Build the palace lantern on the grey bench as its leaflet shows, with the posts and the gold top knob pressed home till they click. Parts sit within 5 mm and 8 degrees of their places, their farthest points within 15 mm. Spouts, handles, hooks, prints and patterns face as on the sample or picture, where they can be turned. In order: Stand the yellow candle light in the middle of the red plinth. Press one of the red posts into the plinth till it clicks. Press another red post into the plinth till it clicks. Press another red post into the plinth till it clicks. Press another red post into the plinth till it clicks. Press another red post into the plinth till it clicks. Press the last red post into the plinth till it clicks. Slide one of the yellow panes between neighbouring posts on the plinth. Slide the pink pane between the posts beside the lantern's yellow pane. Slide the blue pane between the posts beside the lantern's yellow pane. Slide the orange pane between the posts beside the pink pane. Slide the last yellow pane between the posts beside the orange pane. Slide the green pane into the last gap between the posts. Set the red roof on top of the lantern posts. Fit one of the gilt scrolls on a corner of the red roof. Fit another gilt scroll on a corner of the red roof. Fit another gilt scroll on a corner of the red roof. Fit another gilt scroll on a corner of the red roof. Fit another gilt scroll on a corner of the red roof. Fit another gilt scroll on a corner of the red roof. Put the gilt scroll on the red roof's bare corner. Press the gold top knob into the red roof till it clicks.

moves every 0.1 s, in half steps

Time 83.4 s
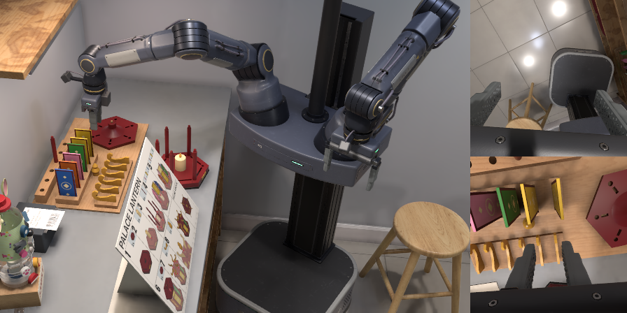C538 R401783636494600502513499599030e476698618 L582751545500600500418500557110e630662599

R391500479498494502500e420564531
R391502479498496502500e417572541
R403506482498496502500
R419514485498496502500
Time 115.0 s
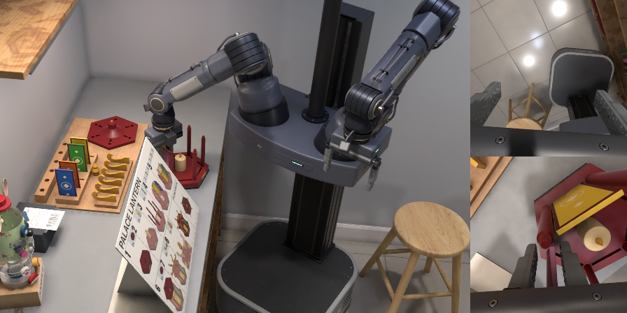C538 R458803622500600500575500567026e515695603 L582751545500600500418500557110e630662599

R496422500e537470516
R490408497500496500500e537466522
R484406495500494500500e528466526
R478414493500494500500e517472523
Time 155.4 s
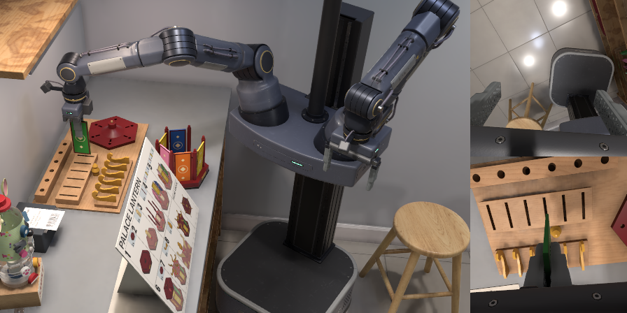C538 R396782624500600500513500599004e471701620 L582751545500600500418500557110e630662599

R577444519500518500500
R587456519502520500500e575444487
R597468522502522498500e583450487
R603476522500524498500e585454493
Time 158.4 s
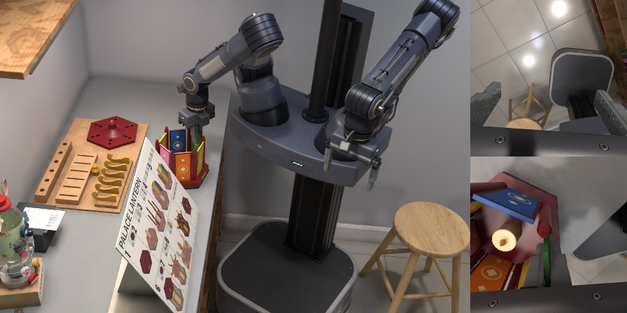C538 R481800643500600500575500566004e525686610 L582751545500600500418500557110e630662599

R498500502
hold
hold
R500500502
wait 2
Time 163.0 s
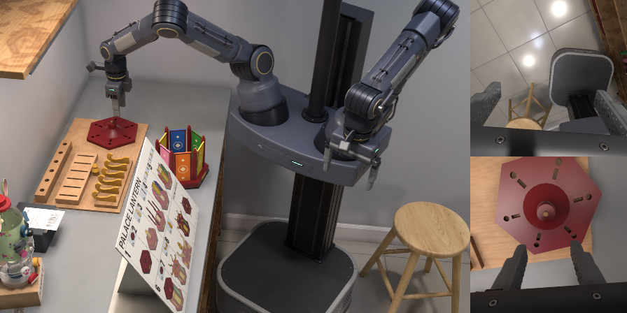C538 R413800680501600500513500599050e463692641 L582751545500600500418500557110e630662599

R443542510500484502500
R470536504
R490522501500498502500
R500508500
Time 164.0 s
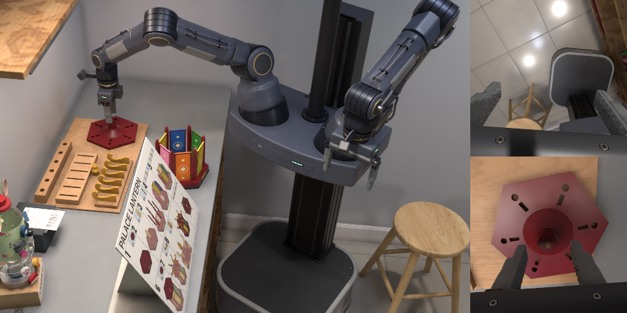C538 R407807681500600500508500600050e456700643 L582751545500600500418500557110e630662599

hold
hold
R502506500
R504516498
R504528498
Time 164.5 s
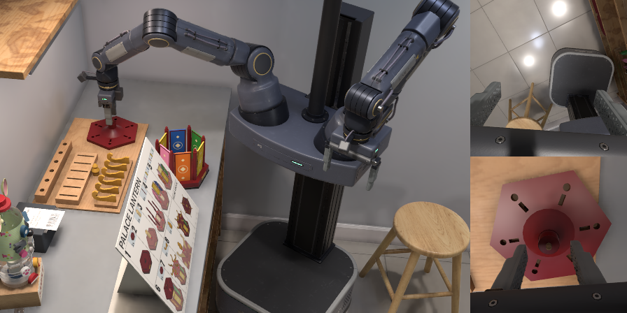C538 R407809681500600500508500600050e455701643 L582751545500600500418500557110e630662599

R504536500
R502530502
R502518502500500500460
R502508500500500500460
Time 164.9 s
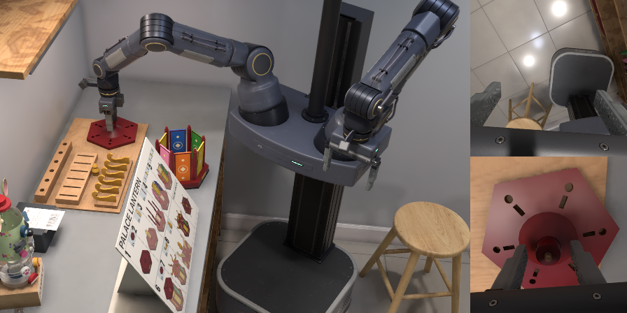C538 R407815681500600500508500600050e453705643 L582751545500600500418500557110e630662599

R500502500500500500460
hold
R502498500
R502498500500500502463
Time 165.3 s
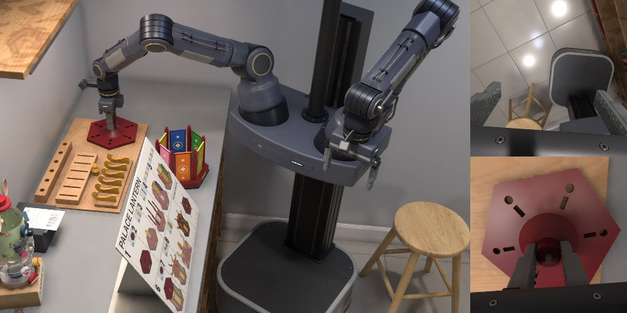C538 R407815681500600500508500600027e453706643 L582751545500600500418500557110e630662599

hold
hold
hold
R502486500e504498492
R502468500
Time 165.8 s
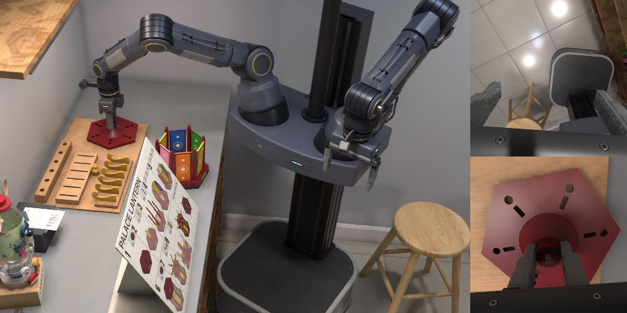C538 R407815681500600500508500600027e453705643 L582751545500600500418500557110e630662599

R504442498
R508420497500498500500
R515408491500496500500
R523412485500494500500e547444491
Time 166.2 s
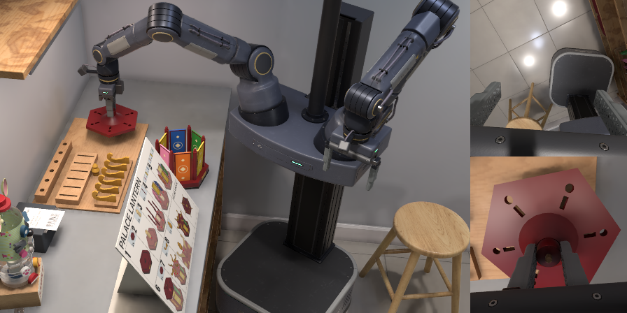C538 R408799680499600500506500600027e460695642 L582751545500600500418500557110e630662599

R531420480500490500500e553446487
R540426472500488500500
R550434463500484498500
R559444458500482498500
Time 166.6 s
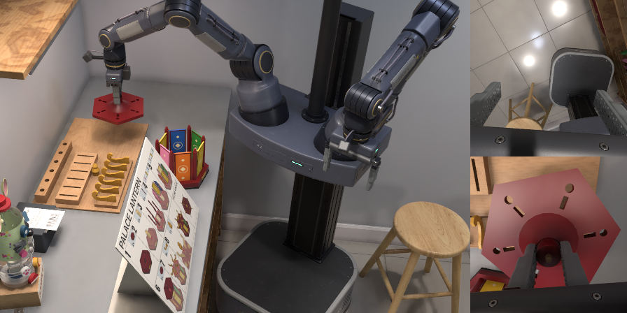C538 R417783673500600500497500600027e473682640 L582751545500600500418500557110e630662599

R567454450500478500500e579450487
R571464446500476500500e581456487
R578476441500476500500e585462489
R584484437500474500500e587468491
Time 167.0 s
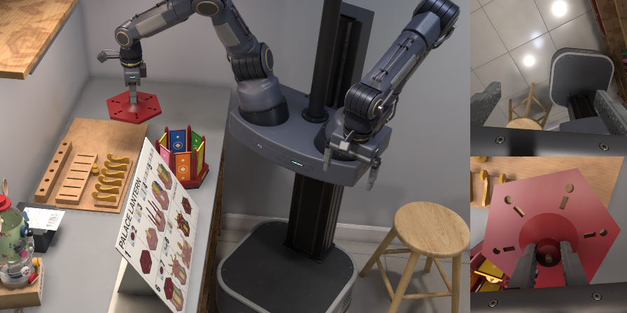C538 R432776661500600500480500598027e492672637 L582751545500600500418500557110e630662599

R588490433500472500500e589472492
R588492433500472498500e587478493
R588494433500472498500e587484493
R586496435500472500500e586490497
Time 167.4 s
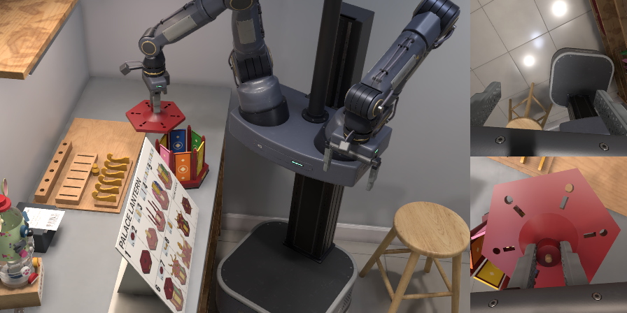C538 R451774647500600501459499591027e512666636 L582751545500600500418500557110e630662599

R582498437498472500500e582494501
R578502443498474498500
R559512458500482498500
R538522472500488500500
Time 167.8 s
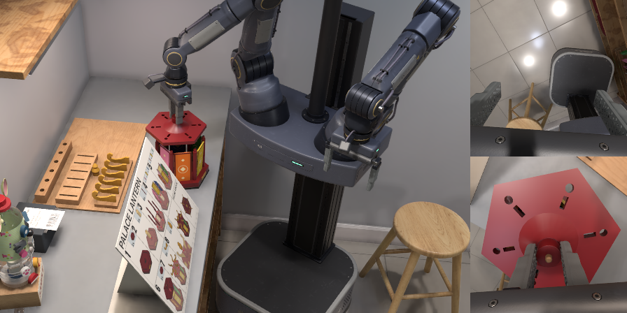C538 R467775634500600501443500582027e527666636 L582751545500600500418500557110e630662599

R517522487
R506514498
R500506502
hold
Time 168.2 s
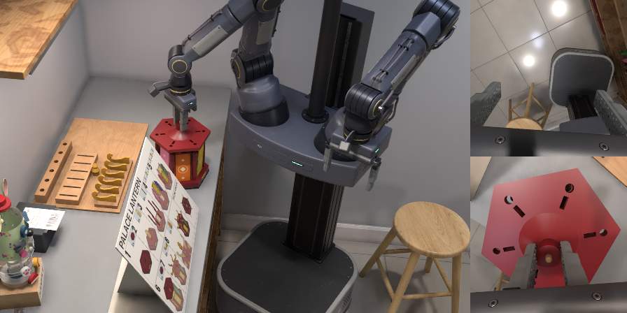C538 R469779632500600500441500581027e526666635 L582751545500600500418500557110e630662599

hold
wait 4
R500500504
hold
R500498502
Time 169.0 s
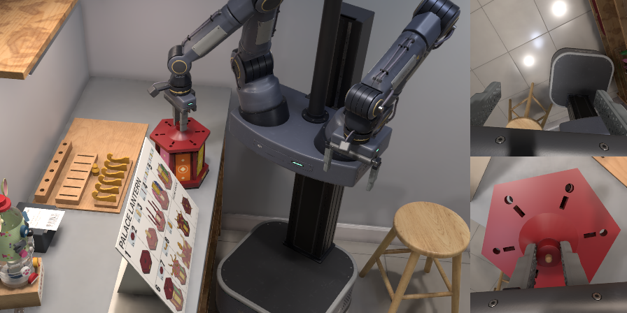C538 R469779632500600500441500581027e526666635 L582751545500600500418500557110e630662599

hold
R500498502
R500502502
R500506502
R500508502
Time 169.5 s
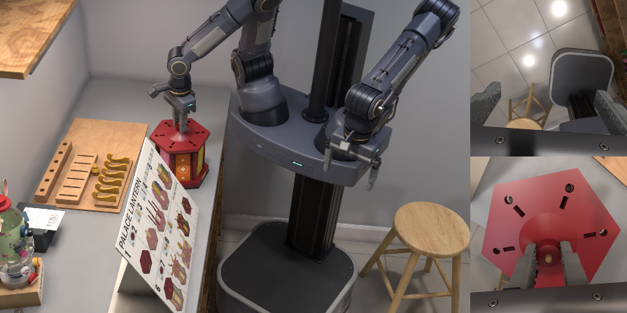C538 R469780632500600500441500581027e525666635 L582751545500600500418500557110e630662599

R502510502
R502510502
R500508502
R500508502
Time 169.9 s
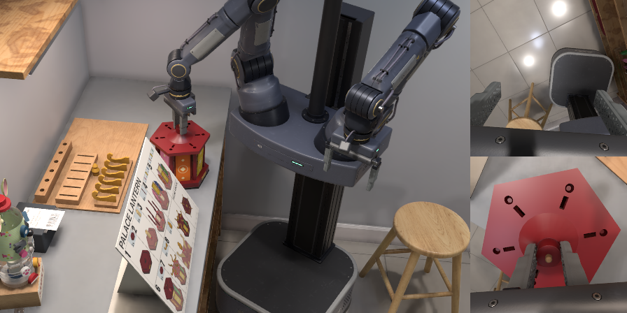C538 R469783632500600500441500581027e523667634 L582751545500600500418500557110e630662599

R500506502
R500506502500500500523
hold
R500502502
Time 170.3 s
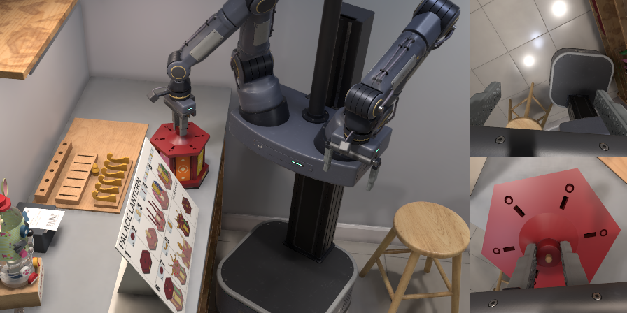C538 R469784632500600500441500581027e522667633 L582751545500600500418500557110e630662599

hold
hold
hold
hold
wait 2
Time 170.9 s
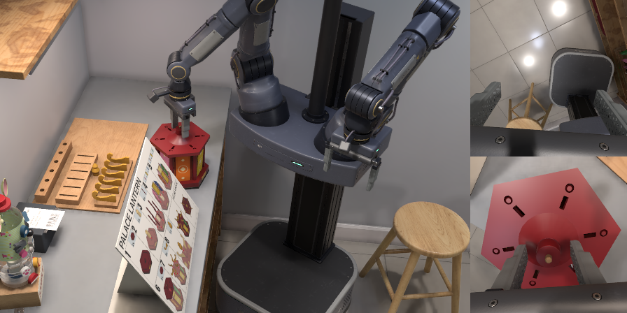C538 R469784632500600500441500581050e521667633 L582751545500600500418500557110e630662599

R500488502
R500474502
R498456502
R492448503500504500472e533494512
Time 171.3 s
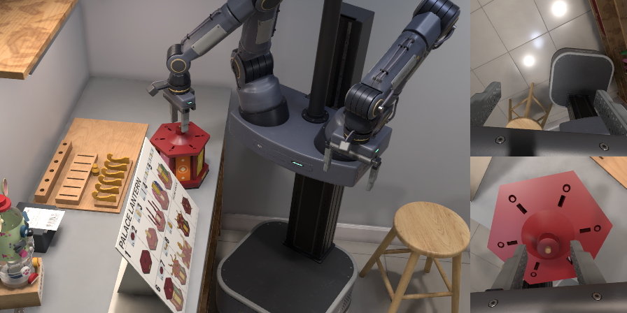C538 R469777632500600500442500581050e526666636 L582751545500600500418500557110e630662599

R476464504500512500500e508502495
R455484507500520500500e475508480
R435504510500528500500e446516469
R425518511500534500500
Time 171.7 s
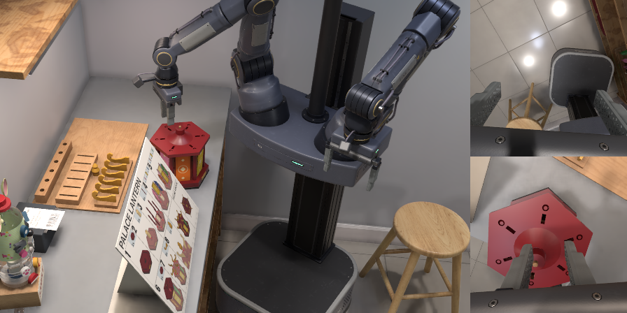C538 R458775634500600501456500590029e521668632 L582751545500600500418500557110e630662599

R421526511500536502500
R421528511500534502500
R421532511498534502500
R421538511498536500500e420548467
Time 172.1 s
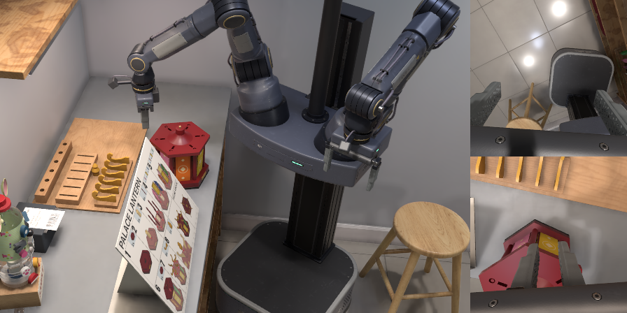C538 R440782636500600500482500598022e504675625 L582751545500600500418500557110e630662599

R427546509500532500500
R435556508500528502500
R447566509500524502500
R459572507498518502500
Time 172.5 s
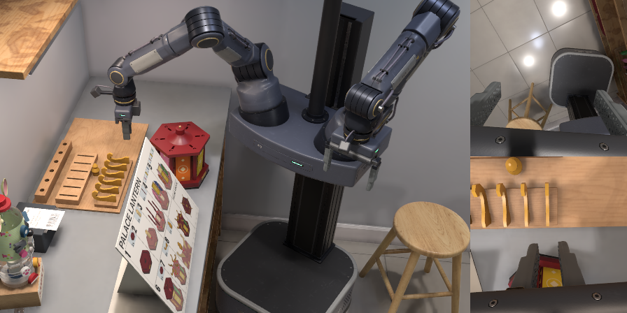C538 R426795637501600501503499600022e487687619 L582751545500600500418500557110e630662599

R474572504498512502500e451552485
R486564503500508500500
R494546502
R500526502
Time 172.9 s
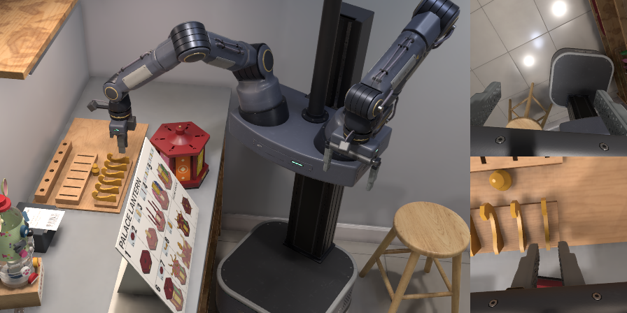C538 R423808638501600500508500600022e478697617 L582751545500600500418500557110e630662599

hold
R502500500
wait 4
R502498502
hold
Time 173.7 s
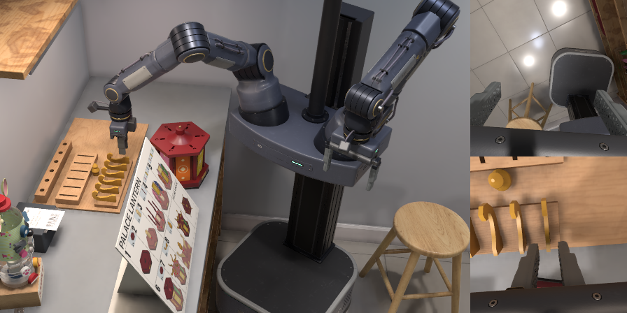C538 R423808638500600500507500600022e478698617 L582751545500600500418500557110e630662599

hold
R502508500
R502520498
R502536500
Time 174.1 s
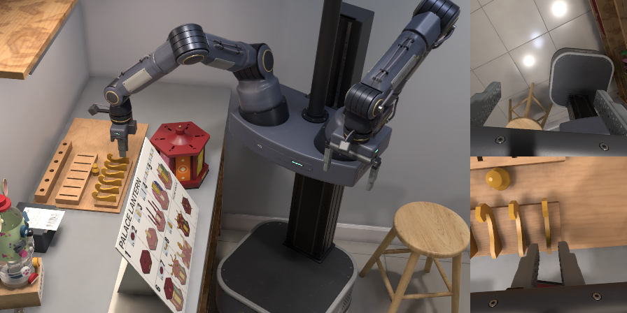C538 R424811637500600500507500600022e477699616 L582751545500600500418500557110e630662599

R502546502
R502540502
R500524500500502502478
R502512500
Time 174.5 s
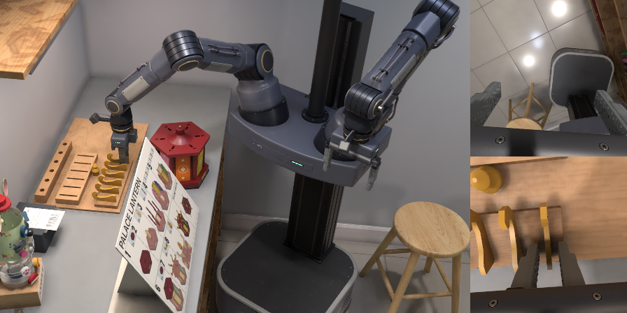C538 R424819637500600501508500600022e473704616 L582751545500600500418500557110e630662599

R502504502
hold
hold
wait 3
R500486500
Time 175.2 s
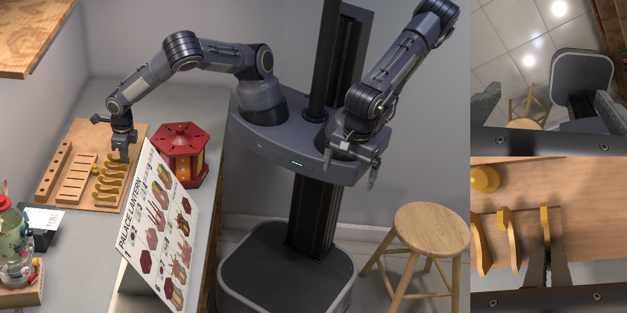C538 R424819637500600500508500600005e473704616 L582751545500600500418500557110e630662599

R500472500e512488499
R502448502e524474500
R504424502500498500500e534458504
R508408499e544446507
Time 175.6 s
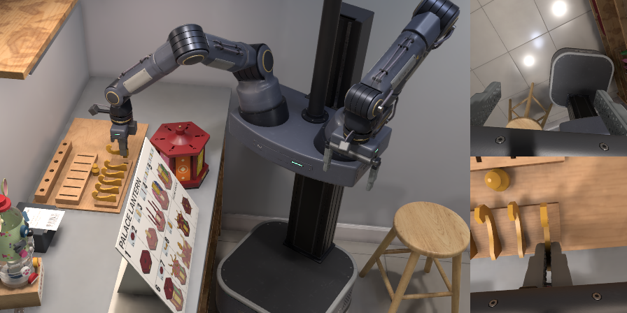C538 R424808637500600500508500600005e478697617 L582751545500600500418500557110e630662599

R514404499500498500500e550446509
R520406497500494500500e553448511
R528412494500492498500e557450512
R539430492500490498500
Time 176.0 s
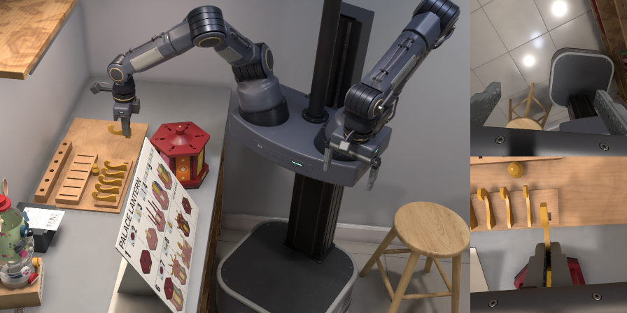C538 R428788636500600500504500600005e490685619 L582751545500600500418500557110e630662599

R547444489500488500500
R559462488500486500500
R569476484500482500500
R581488481500478500500e574474507
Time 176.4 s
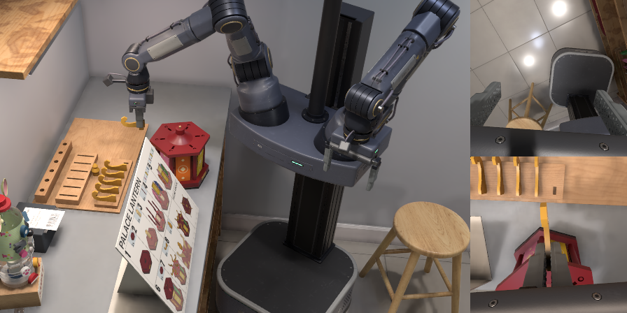C538 R440779633500600500493500600005e504676623 L582751545500600500418500557110e630662599

R583498481502478500500
R567512486502484500500
R541522493500490498500
R516520497
